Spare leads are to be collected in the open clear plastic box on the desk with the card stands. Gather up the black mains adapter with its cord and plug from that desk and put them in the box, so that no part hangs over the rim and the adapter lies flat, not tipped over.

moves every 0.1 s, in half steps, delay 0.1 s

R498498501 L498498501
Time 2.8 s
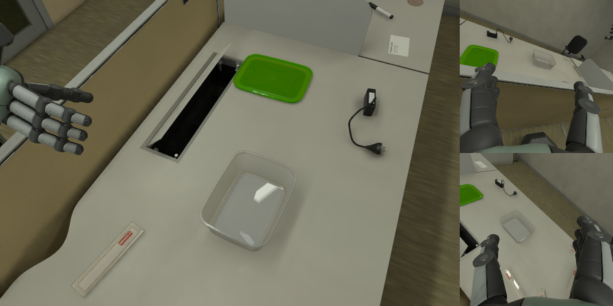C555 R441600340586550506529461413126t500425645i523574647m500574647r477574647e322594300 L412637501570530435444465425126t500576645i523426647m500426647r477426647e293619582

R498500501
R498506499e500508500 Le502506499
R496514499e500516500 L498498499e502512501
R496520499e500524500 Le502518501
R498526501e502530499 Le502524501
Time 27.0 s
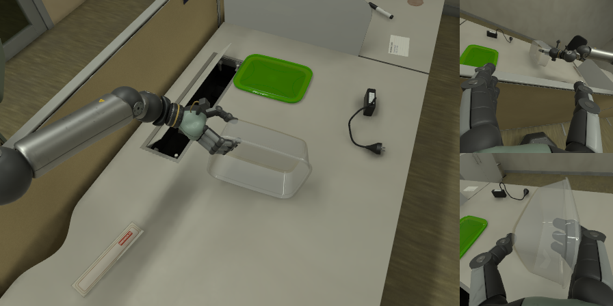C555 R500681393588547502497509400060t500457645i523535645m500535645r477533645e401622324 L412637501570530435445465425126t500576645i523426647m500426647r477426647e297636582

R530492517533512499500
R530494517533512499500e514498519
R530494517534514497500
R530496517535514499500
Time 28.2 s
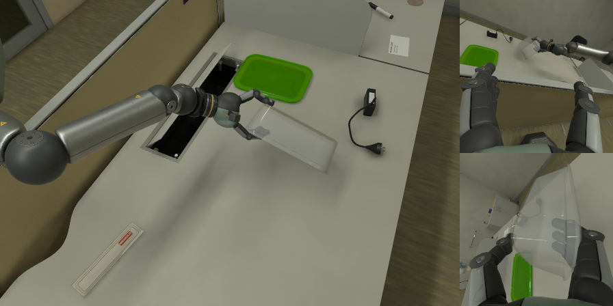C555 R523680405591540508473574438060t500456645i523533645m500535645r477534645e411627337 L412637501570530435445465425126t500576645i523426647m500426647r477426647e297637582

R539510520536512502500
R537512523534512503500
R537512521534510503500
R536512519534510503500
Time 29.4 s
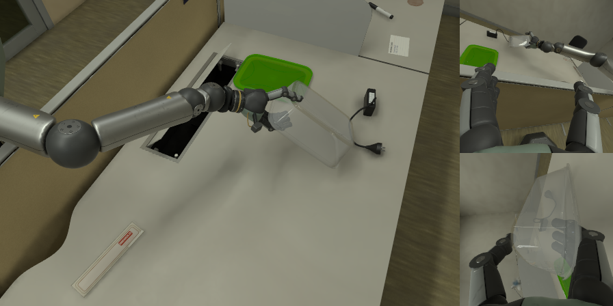C555 R540683414594533509468594490061t500456645i523533645m500535645r477534645e419638353 L412637501570530435444465425126t500576645i523426647m500426647r477426647e297637582

R502472499502500499500e504482505
R516464498503502495500e506490513
R531466493504504491500e509502525
R548484493504504491500
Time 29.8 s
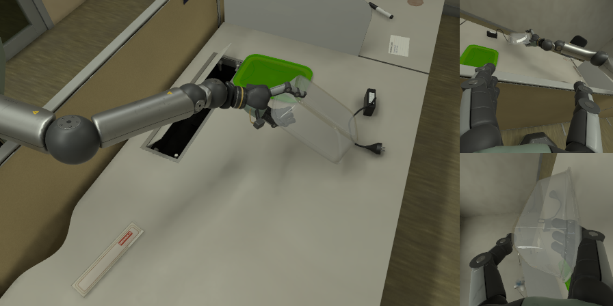C555 R543678414595530508470595492060t500457645i523534645m500535645r477533645e420636353 L412637501570530435444465425126t500576645i523426647m500426647r477426647e297637582

R558500492502504491500
R558510492502504491500
R548514495502504491500
R532516497502502493500
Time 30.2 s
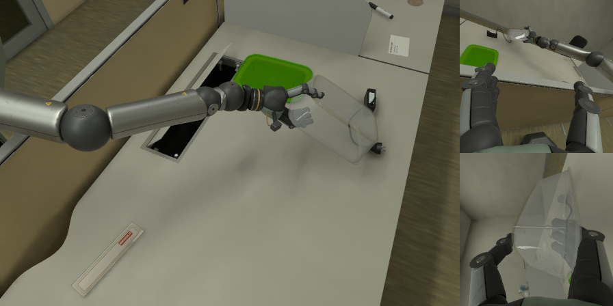C555 R556679413597525506475597495060t500457645i523534645m500535645r477533645e423639364 L412637501570530435445465425126t500576645i523426647m500426647r477426647e297636582

R520520497
R512526497
R506530498 L498498499
R502530499
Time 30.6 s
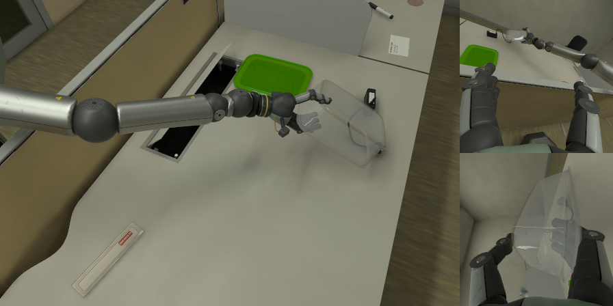C555 R560684412597523506477597496060t500457645i523534645m500535645r477533645e424644373 L412637501570530435444465425126t500576645i523426647m500426647r477426647e297636582

R500524500
R498518501
hold
hold
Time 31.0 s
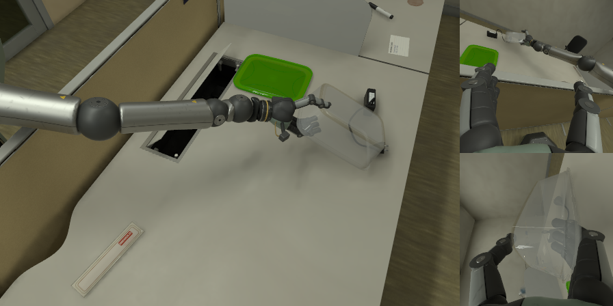C555 R561688413597522506479598496060t500456645i523534645m500535645r477533645e423648377 L412637501570530435444465425126t500576645i523426647m500426647r477426647e297636582

hold
R489506497
R480508495
R472506495
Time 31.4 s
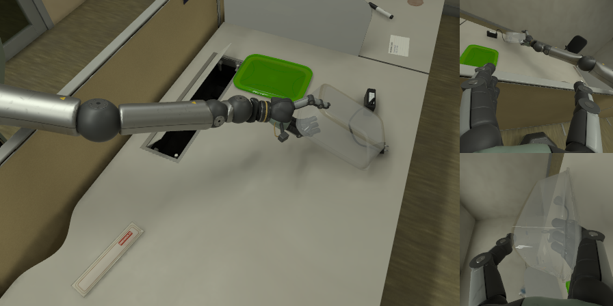C555 R560689413598521506479598496060t500456645i523534645m500535645r477533645e423648376 L412637501570530435444465425126t500576645i523426647m500426647r477426647e297636582

R468504496
R462502496499502504500
R456502498499504504500
R452502499
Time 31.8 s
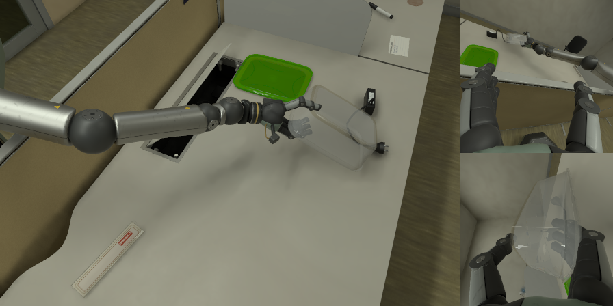C555 R553689412598520504480598497060t500456645i523534645m500535645r477533645e422647367 L412637501570530435444465425126t500576645i523426647m500426647r477426647e297636582

R449504497
R448504494
R446504494499500504500
R446504494499502504500
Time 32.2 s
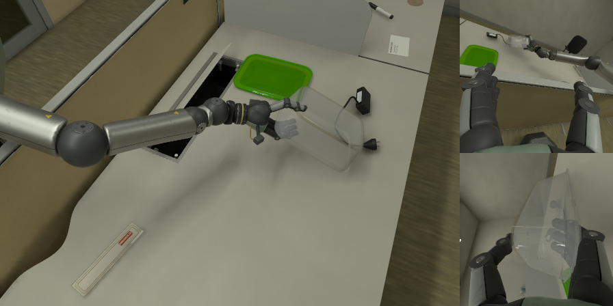C555 R543689411598520503480598497061t500456645i523534645m500535645r477533645e420645358 L412637501570530435444465425126t500576645i523426647m500426647r477426647e297636582

R447504496
R445504495
R446502494499500504500e490486470
R460490497
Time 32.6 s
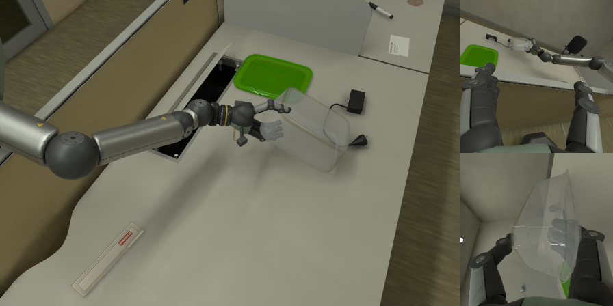C555 R532690410598519502481598498061t500456645i523534645m500535645r477533645e417644349 L412637501570530435444465425126t500576645i523426647m500426647r477426647e297636582

R473474499497502505500
R488458501499502502500t500530493i500496500m500495501r500493500
R501446502500504500500
R507440496500506500500
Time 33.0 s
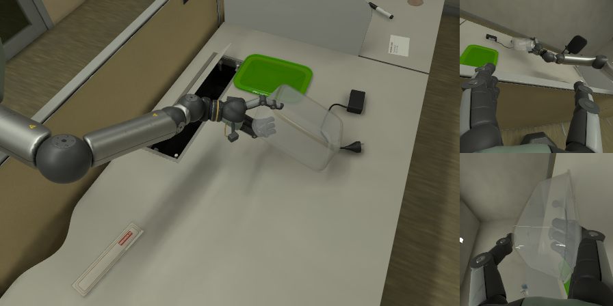C555 R528684410598520501480598497061t500457645i523534645m500535645r477533645e416641345 L412637501570530435444465425126t500576645i523426647m500426647r477426647e297636582

R510440491501508498500
R513448488501508496500t500529493m500492500
R511462489501508496500
R506476492
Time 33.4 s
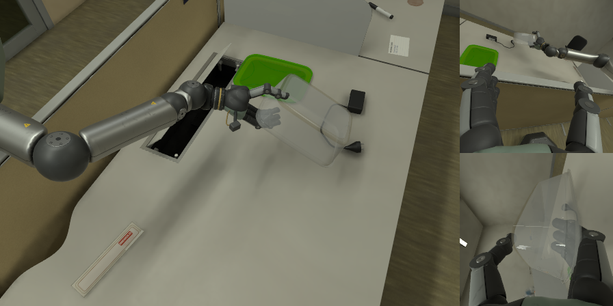C555 R531673408598518496482598498061t500457645i523534645m500536646r477533645e416638345 L412637501570530435444465425126t500576645i523426647m500426647r477426647e297636582

hold
hold
hold
R516498498499500498500
R538500496498500499500
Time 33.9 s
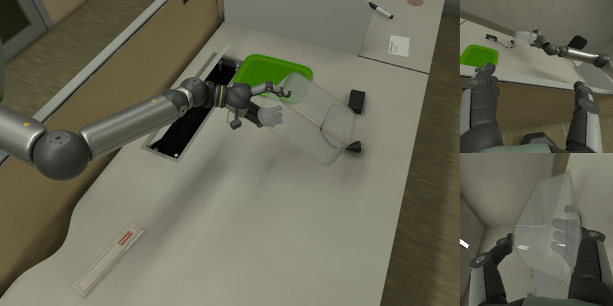C555 R532671408598518494482598499061t500457645i523534645m500536646r477533645e416637345 L412637501570530435444465425126t500576645i523426647m500426647r477426647e297636582

R563502495496498499500
R581502494494498500500
R585504493494498500500
R578508495496498499500
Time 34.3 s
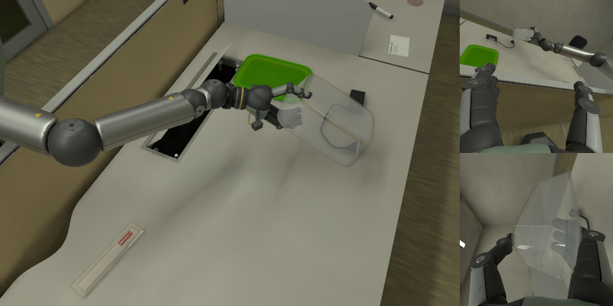C555 R547672407598517495482598495061t500457645i523534645m500536646r477533645e420638354 L412637501570530435445465425126t500576645i523426647m500426647r477426647e297636582

R557516495
R536526494498498501500
R520534497
R512536497
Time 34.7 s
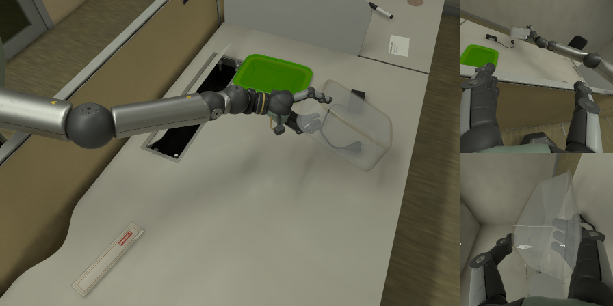C555 R559677406598518496482598493061t500457645i523534645m500536646r477533645e423642367 L412637501570530435445465425126t500576645i523426647m500426647r477426647e297636582

R508540498500500500500
R506540498
R498538499500498500500
R486534495500498500500
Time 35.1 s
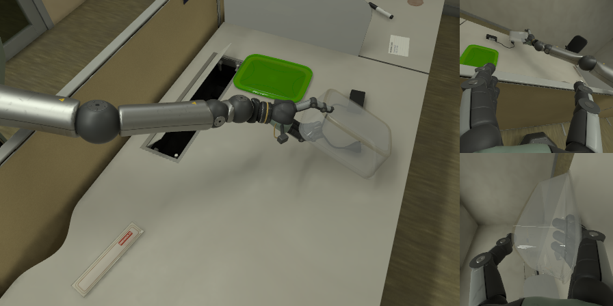C555 R561686406598519496481598492061t500457645i523534645m500536646r477533645e423647375 L412637501570530435445465425126t500576645i523426647m500426647r477426647e297636582

R462520490500498500500
R439504488500498500500
R423500486499496502500
R422498488
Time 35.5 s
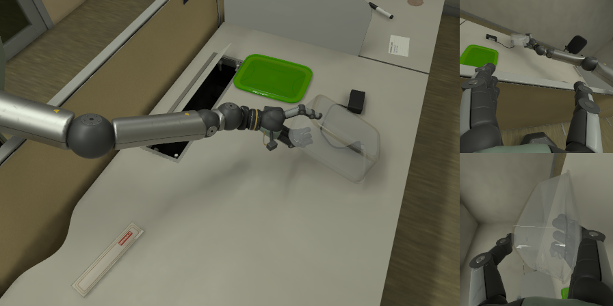C555 R552690404598518497481598492061t500457645i523534645m500536646r477533645e421648365 L412637501570530435444465425126t500576645i523426647m500426647r477426647e297636582

R422500488
R423500490499496502500e479480437
R423498490
R422498488501496502500
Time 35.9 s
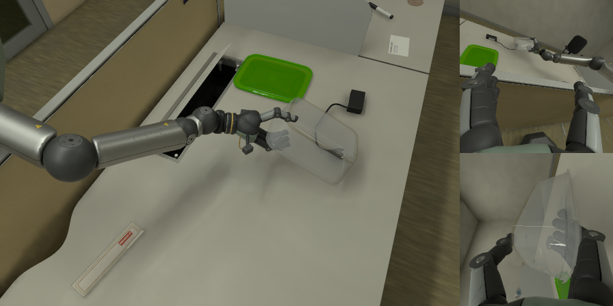C555 R536690402598519500481598491061t500456645i523534645m500536646r477533645e416644348 L412637501570530435444465425126t500576645i523426647m500426647r477426647e297636582

R424498488
R423496486499496504500
R423496486
R425496485i500495501r500494501
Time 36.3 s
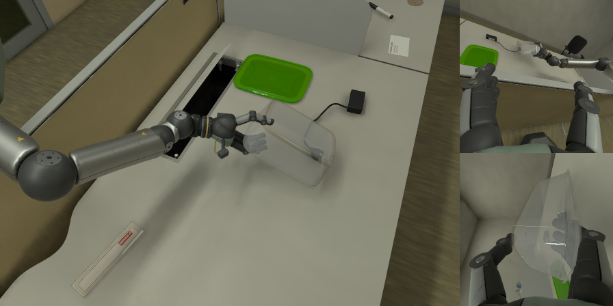C555 R519689399598520502481598491061t500456645i523534645m500536646r477533645e410641336 L412637501570530435444465425126t500576645i523426647m500426647r477426647e297637582

R425496483501496502500
R426492481499494502500
R425490477497490505500i500493500m500493500r500492500
R427490475498484507500
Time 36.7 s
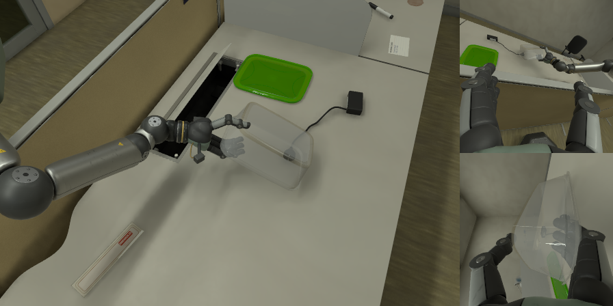C555 R503688395598521505480597490061t500456645i523536646m500536646r477534646e402640326 L412637501570530435444465425126t500576645i523426647m500426647r477426647e297637582

R428490472496480507500
R427490470496480507500
R427490470496480507500
R427488470496478509500
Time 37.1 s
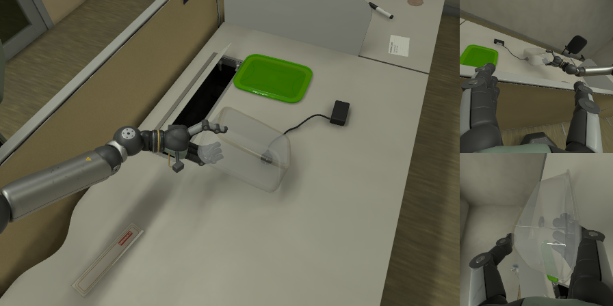C555 R488686389595525518478596485061t500456645i523535646m500535646r477534646e388637313 L412637501570530435444465425126t500576645i523426647m500426647r477426647e297637582

R429488468496478509500
R430488465496480509500
R430488465494480510500e395492467
R431486467494478510500
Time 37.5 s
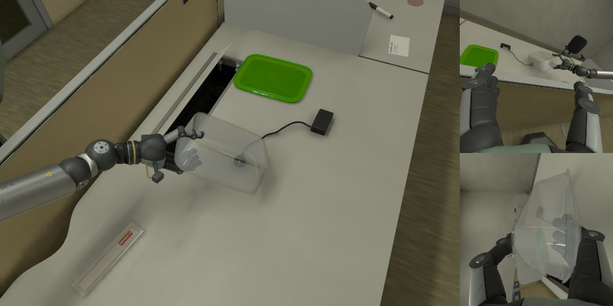C555 R473684382590530531476595479061t500456645i523535646m500535646r477534646e368633302 L412637501570530435444465425126t500576645i523426647m500426647r477426647e297637582

R433486467496478509500
R435488468496480509500
R445490474496482509500
R459492480496486507500
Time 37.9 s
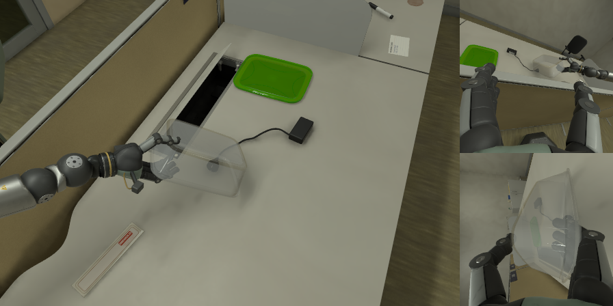C555 R459681375583536543474593472061t500456645i523535646m500535646r477534646e345631298 L412637501570530435444465425126t500576645i523426647m500426647r477426647e297637582

R478496489e472498497
Re492502500
hold
hold
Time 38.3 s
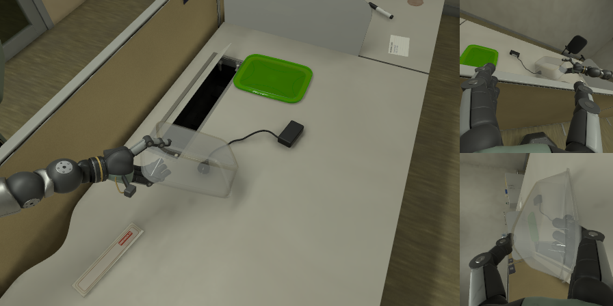C555 R455680374580537546474592470061t500456645i523535646m500535646r477534646e338631297 L412637501570530435444465425126t500576645i523426647m500426647r477426647e297637582

R510488508
R520476513
R523458514
R522440511
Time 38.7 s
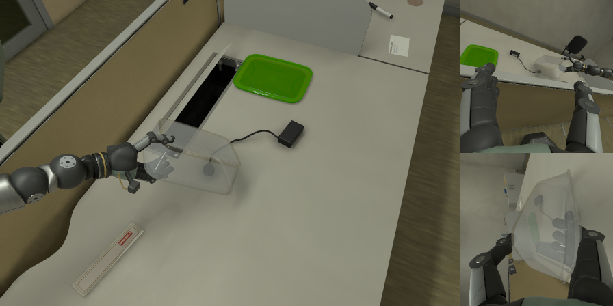C555 R458678375580539546473591470061t500456645i523535646m500535646r477534646e340630297 L412637501570530435445465425126t500576645i523426647m500426647r477426647e297637582

R525432508494500500500
R529436507487498497500e534506503
R529456507478498496500
R528476503469500494500
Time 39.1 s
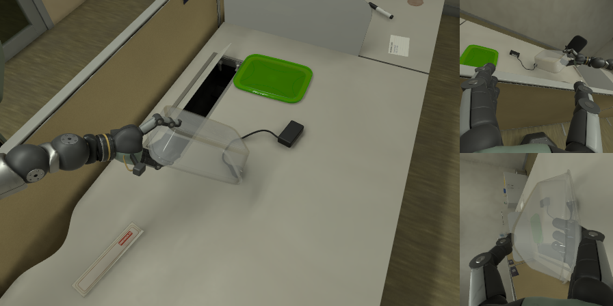C555 R464665377580541544474589463061t500456645i523535646m500535646r477534646e346631298 L412637501570530435444465425126t500576645i523426647m500426647r477426647e297637582

R528488505464498491500
R530492504464498491500
R532494504465500493500
R532494504465500493500
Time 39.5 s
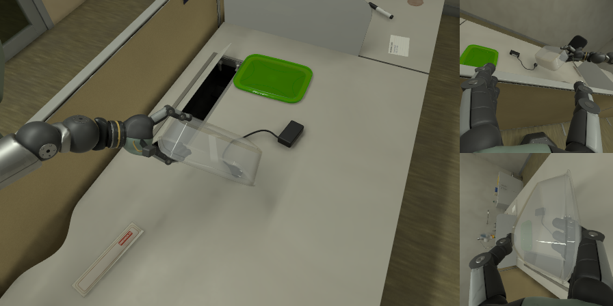C555 R471663377582547533479578441061t500456645i523535646m500535646r477534646e357630299 L412637501570530435445465425126t500576645i523426647m500426647r477426647e297636582

R531496506465498493500
R530500504465498493500
R530502504464498491500
R532506504464498491500
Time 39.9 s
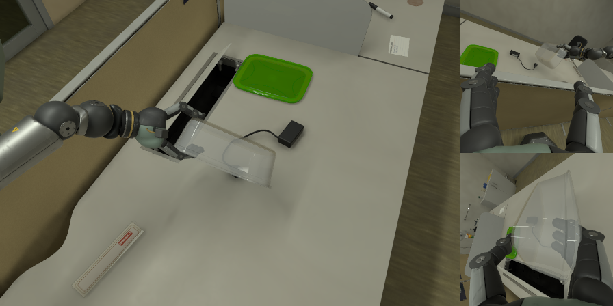C555 R479663378584551521483560422061t500456645i523535646m500535646r477534646e369629303 L412637501570530435445465425126t500576645i523426647m500426647r477426647e297636582

R537510504462500492500
R541516505465500493500
R538522504465498493500
R536526502462498492500
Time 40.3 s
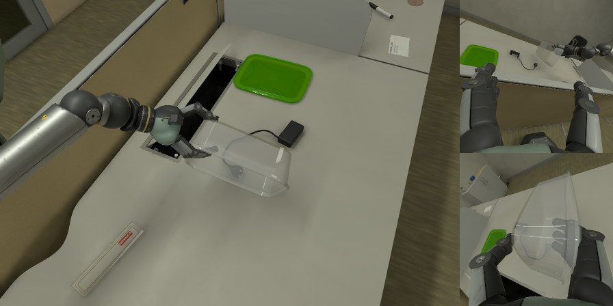C555 R488666379586550508487538408061t500456645i523535646m500535646r477534646e381629308 L412637501570530435445465425126t500576645i523426647m500426647r477426647e297636582

R534530501464498491500
R534532501465498493500
R533538499464500491500
R531540500466498491500
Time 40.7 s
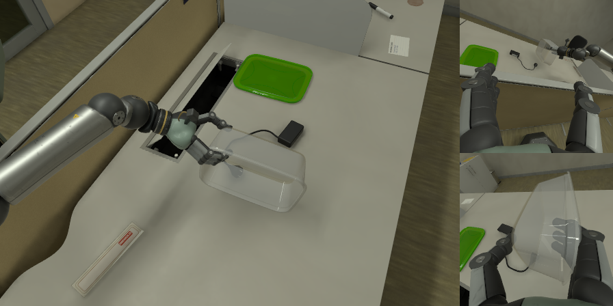C555 R496674379588547496489512401061t500456645i523535646m500535646r477534646e390631314 L412637501570530435445465425126t500576645i523426647m500426647r477426647e297636582

R526548497469498494500
R520552497474500495500e525512522
R512558499484500496500
R506552500
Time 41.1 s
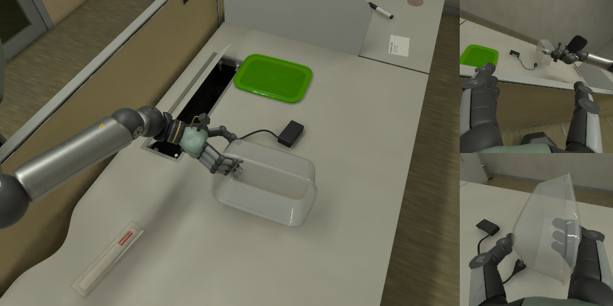C555 R502685378590541487490491401061t500456645i523535646m500535646r477534646e396634319 L412637501570530435445465425126t500576645i523426647m500426647r477426647e297637582

R499544498
R498530501
R496514501
hold
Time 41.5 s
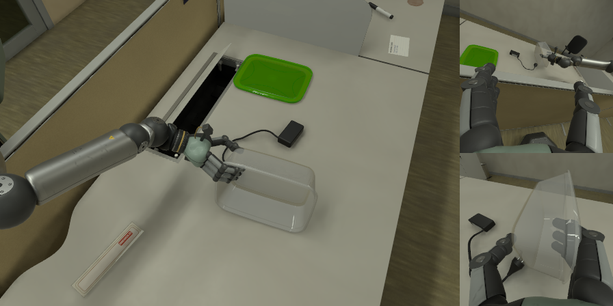C555 R502694378590541487490490401061t500456645i523535646m500535646r477534646e397637320 L412637501570530435444465425126t500576645i523426647m500426647r477426647e297637582

R498500501
hold
Rt500522496i500496501m500496501r500494500
Rt500508499i500499500m500499500r500498500
Rt500499500i500500499m500500499r500501500
